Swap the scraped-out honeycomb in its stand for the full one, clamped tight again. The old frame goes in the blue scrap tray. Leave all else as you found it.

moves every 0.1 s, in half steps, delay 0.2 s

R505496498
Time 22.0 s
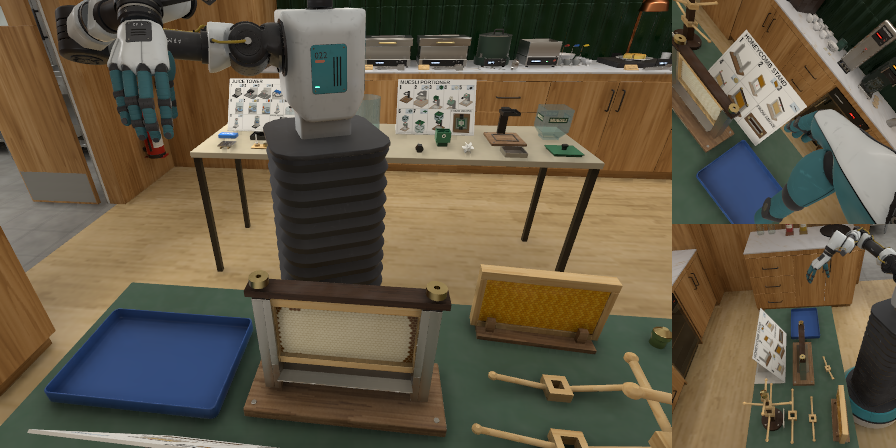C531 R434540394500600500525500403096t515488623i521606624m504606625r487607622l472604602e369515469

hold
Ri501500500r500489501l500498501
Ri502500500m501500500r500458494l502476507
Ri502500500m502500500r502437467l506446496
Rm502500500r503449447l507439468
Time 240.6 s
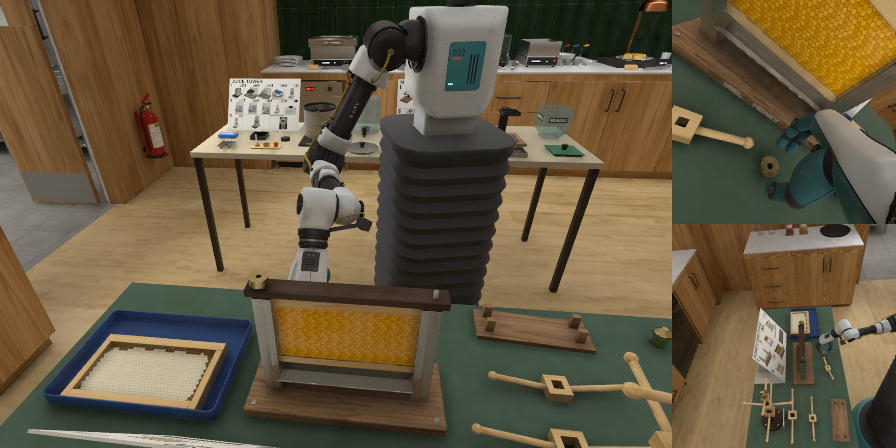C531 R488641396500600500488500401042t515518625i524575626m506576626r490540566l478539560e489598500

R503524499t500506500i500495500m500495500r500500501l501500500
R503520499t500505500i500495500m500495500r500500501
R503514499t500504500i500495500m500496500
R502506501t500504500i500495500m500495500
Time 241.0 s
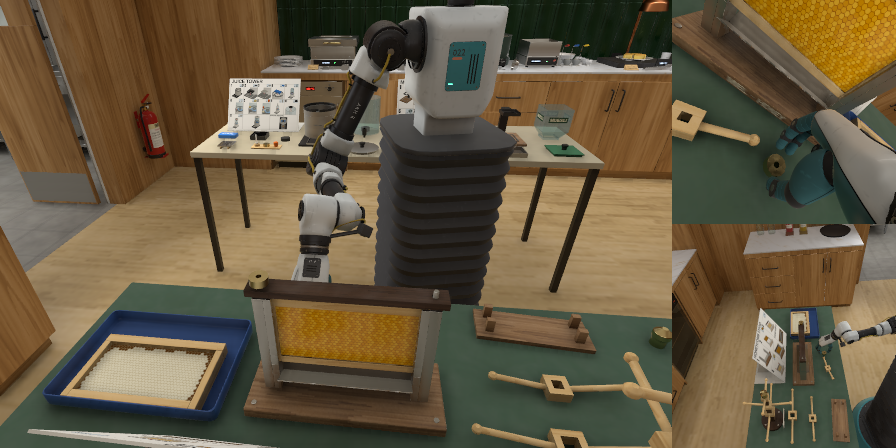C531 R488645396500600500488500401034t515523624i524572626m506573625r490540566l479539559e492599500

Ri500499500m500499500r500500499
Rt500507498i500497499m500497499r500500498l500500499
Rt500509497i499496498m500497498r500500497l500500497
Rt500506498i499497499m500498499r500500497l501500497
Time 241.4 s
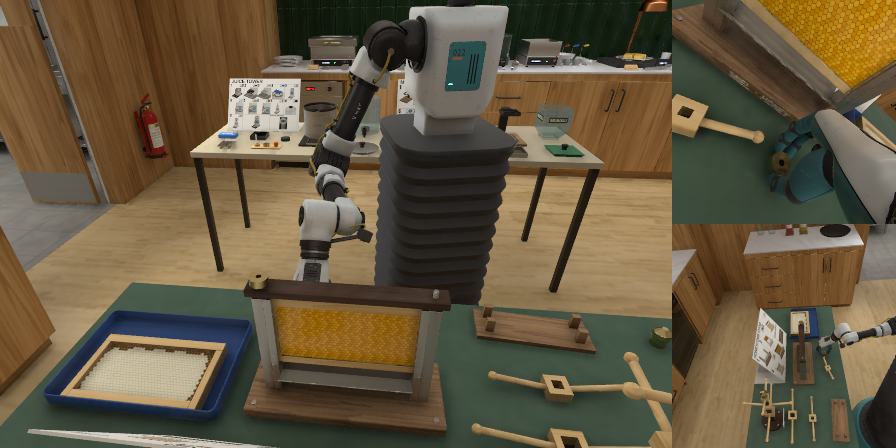C531 R488647396500600500488500401026t515527625i524567626m506568625r490540566l479539560e493600500

Rt501506498i499496499m500497499r500500497
Rt501507498r500500497l501501497
Ri500495499m500496499r500500497
Rt500508498r500500497l500500498
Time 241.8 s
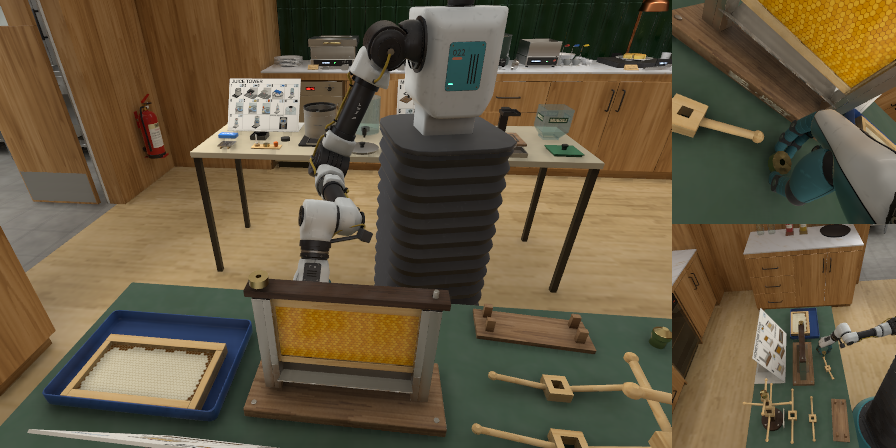C531 R488647396500600500488500401024t515529624i523567625m506567625r490540563l479539557e493600500

Rr500501497l500500498
R503494499500498500500i499495499m500496499l500500498
R504472497500496500500t501509498r500501498l500501498
R505444494500492500500i499494499r500501498
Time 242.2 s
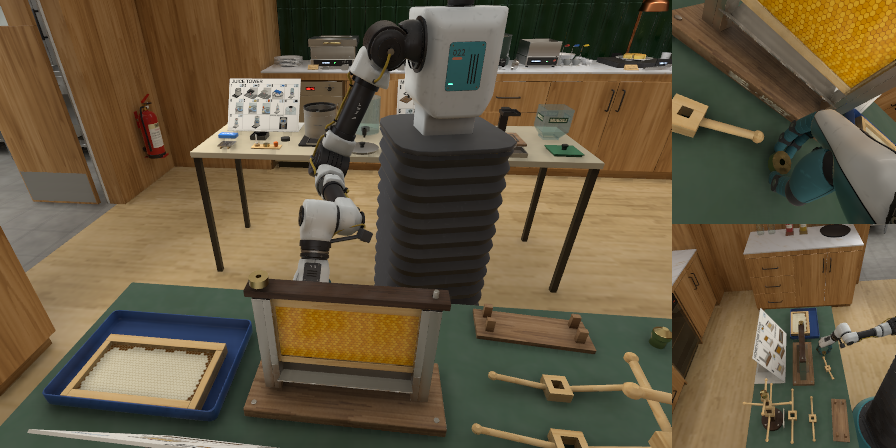C531 R488647396500600500488500401023t515529623i524567625m506567625r490540559l479540554e493600500

R512424486500482500500t501510498m500495499l500501499
R517412477500470500500m500495498r500501499l500501499
R519404472502464501500t501512497i499493498m500494498r499501499
R522400471502460501500t501513497i499492498
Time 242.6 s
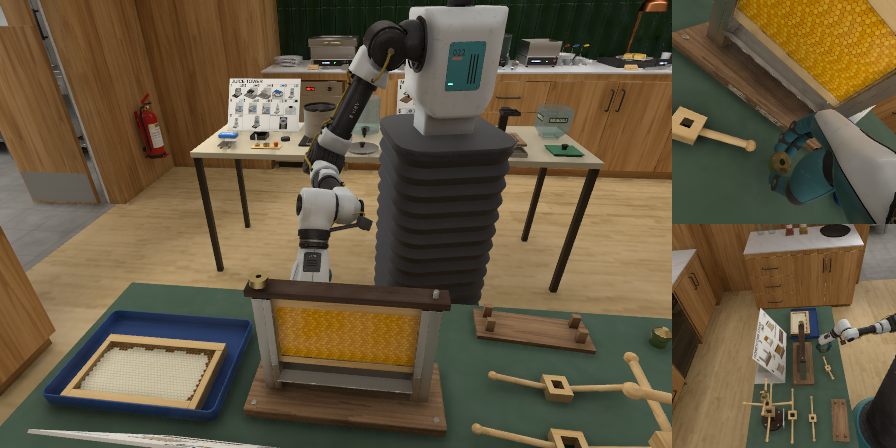C531 R489638394500600500495500400023t515529624i524567625m506567625r490542557l479541552e488597499

R523400469500460500500r500501499
R523402469501460498500
R523400469501460498500
R522402471501462498500
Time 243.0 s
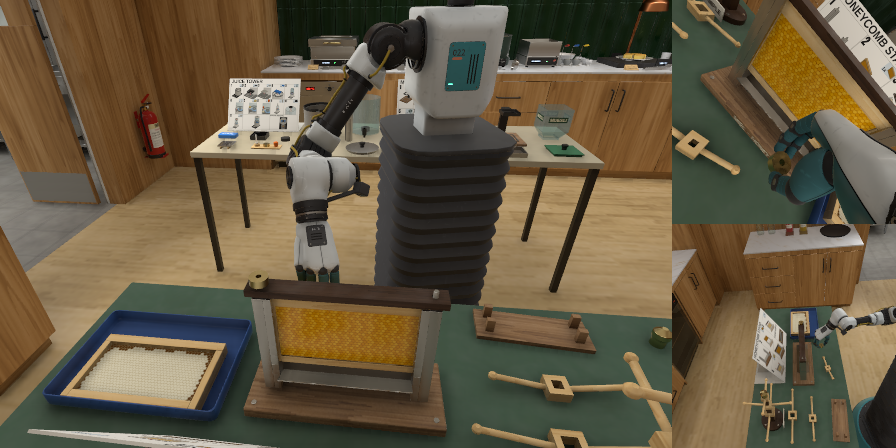C531 R493619388499600500522500403022t515529624i524566625m506566625r490542556l478541551e479590489

R522402471500462500500
R523400469500460500500
R529410466500460500500
R537424463500460500500
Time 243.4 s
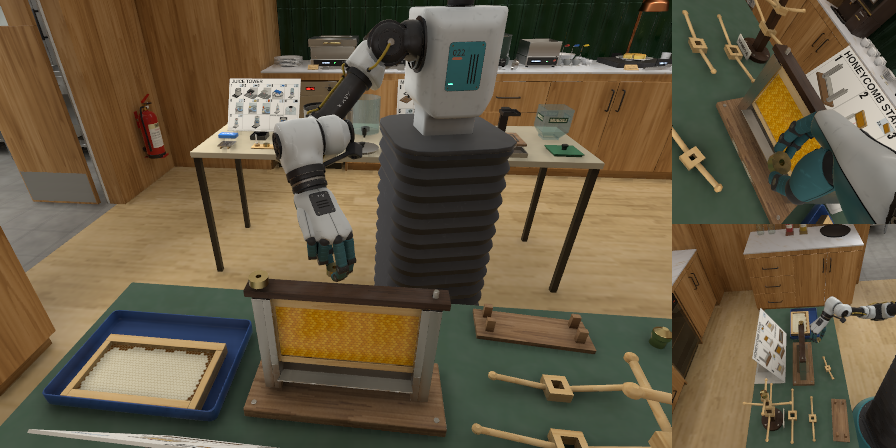C531 R497599382499600500549500413022t515529624i524566625m506566625r490543556l478541551e476582474

R555448456501462498500
R570468449500462500500
R584488443500460500500
R591500439500460500500
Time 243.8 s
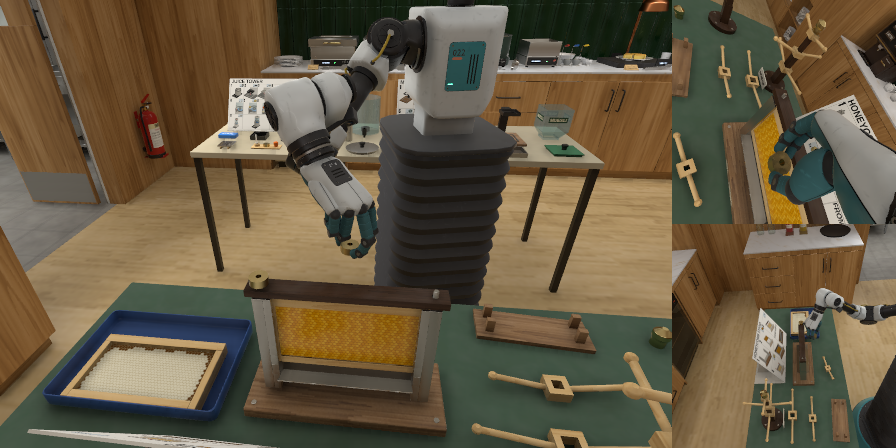C531 R505584374500600500572500430022t515529624i524566625m506566625r490543556l478541551e487578455

R593506440500462500500
R588506445497466501500
R569506459497472501500
R549506472497480501500
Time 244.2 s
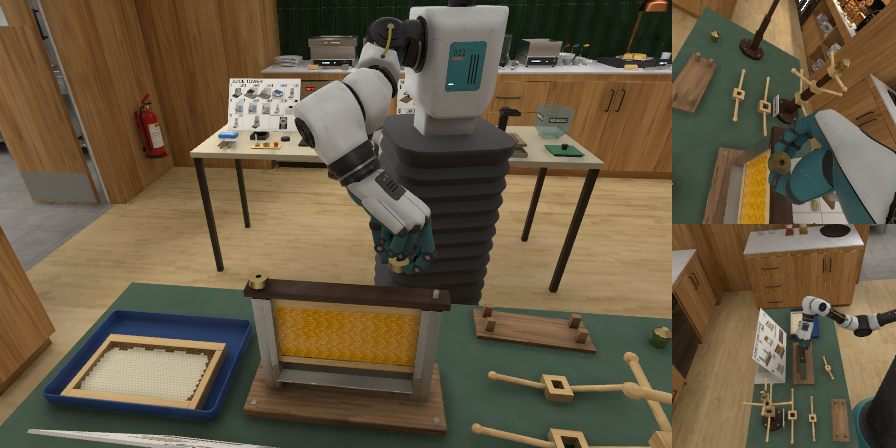C531 R523584361500600501589500454022t515529624i524566625m506566625r490543556l478541551e510573438

R524504488499490502500
hold
hold
R501496503
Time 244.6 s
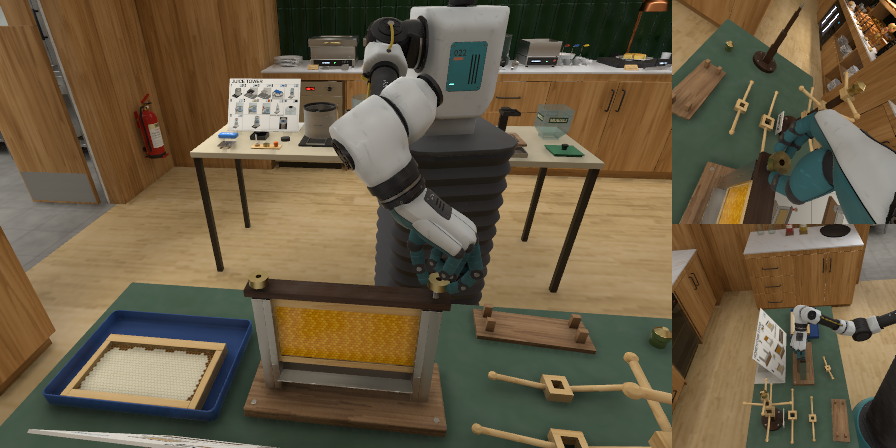C531 R533585354500600500595500467022t515529624i524566625m506566625r490543556l478541551e521566431

hold
R501500503498500499500
R498502504
R498504504
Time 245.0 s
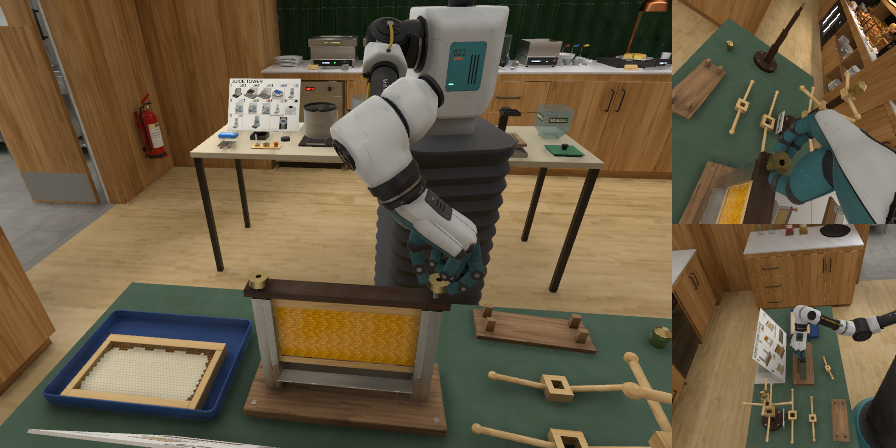C531 R533586354499600500595501468022t515529624i524566625m506566625r490543556l478541551e521566431

R501506503
R503508504
R503508504
hold
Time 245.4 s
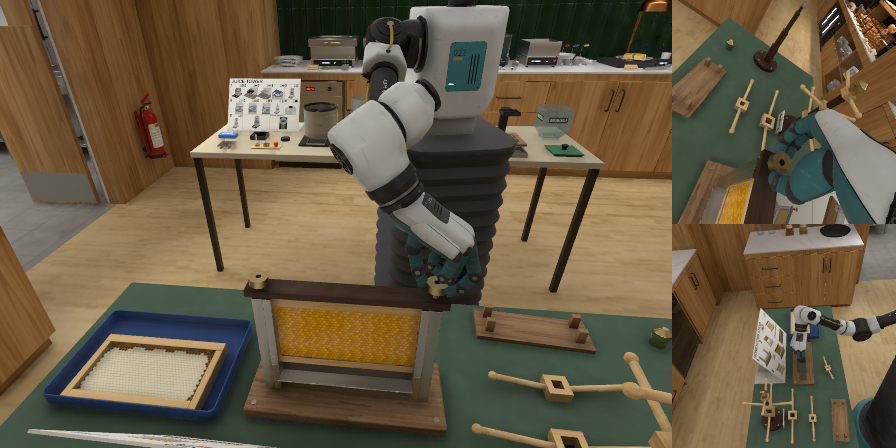C531 R533587354500600499595500468022t515529624i524566625m506566625r490543556l478541551e520567432

hold
R502500501t502516496i499491498m500493498
R504500500500508500500t502520494i498489497m499491497
R504500500500548500500t502521493m499490497
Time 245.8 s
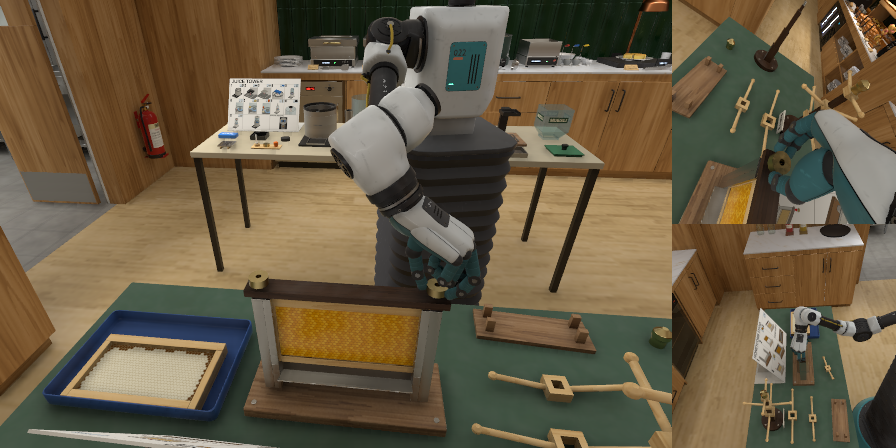C531 R533588354500600500595500468022t515529624i524566625m506566625r490543556l478541551e520567432

R504500502500590500500t502523493i498488497
R504500502500610500500
R504500500500616500500
R504500500500616500500t501523492i498488496
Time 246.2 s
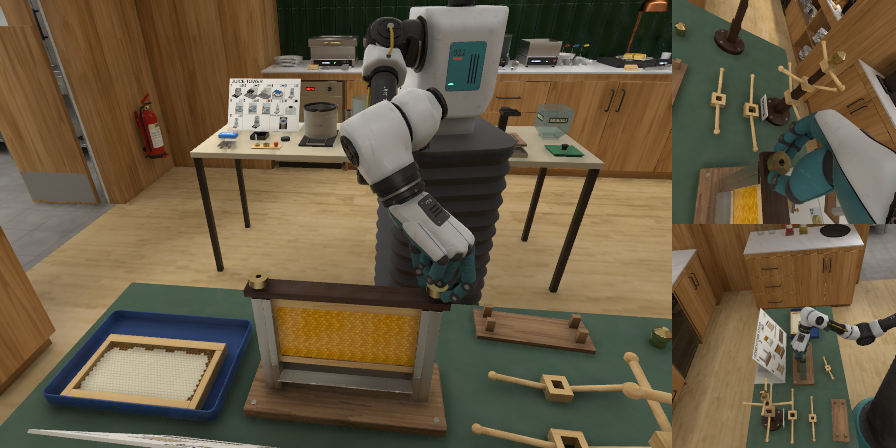C531 R533588354500600500573500432021t516529624i524566625m505565625r490543556l478541551e522574437

R504500502500616500500
R502500501500618500500
R502500501499618502500
R502498501501618503500
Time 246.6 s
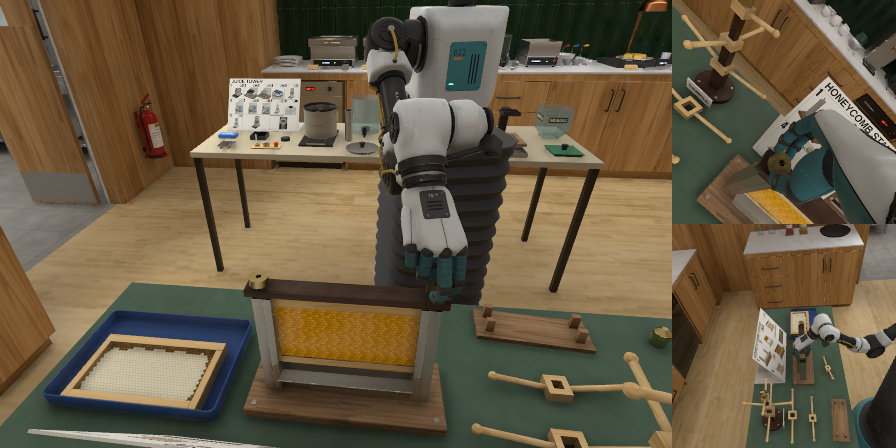C531 R534588354501600500499500400021t515529624i524565625m505565625r490543556l478541551e537583444

R502498501501616503500
R502498501502618501500
R502498501501610503500t503519494i499491497m500493497
R502498501499574502500t501507498i500497499m500497499
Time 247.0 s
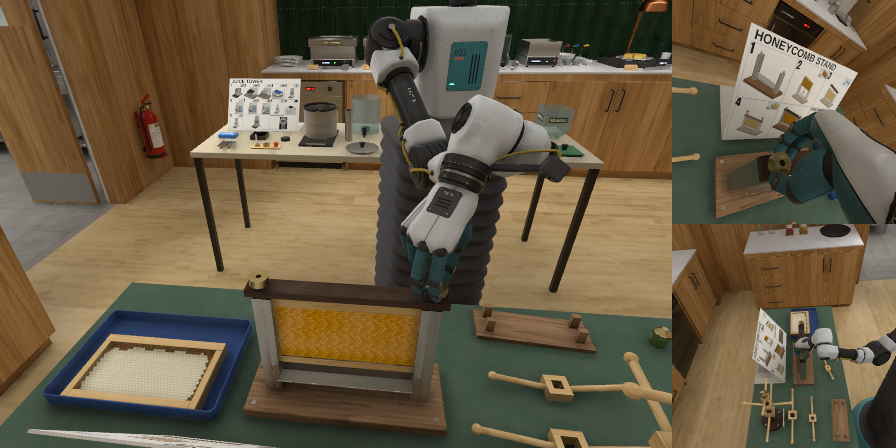C531 R534588354501600500425501434021t514529624i524565625m505565625r490543556l478541551e551578442

R501496503499530502500t500499500i500501500m500501500
R501498503500470500500t501497500i500503500m500503500
R503498504500420500500t501496500i500505500m500505500
R503496504500392500500t501492500i500509500m500509500r500499502l501498502
